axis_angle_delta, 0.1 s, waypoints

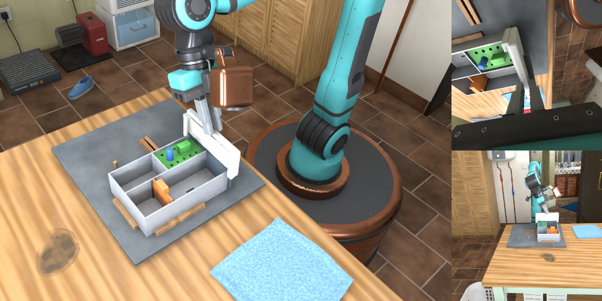R 595 153 131, -5 40 -92, -99 -12 -1, 11. Camera 920 652 659, -42 -58 -70, -84 53 6

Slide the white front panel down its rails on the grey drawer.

position: 0.0 0.0 -3.1; rotation: -0.05 0.66 -0.75 0.7; gripper: 0.0
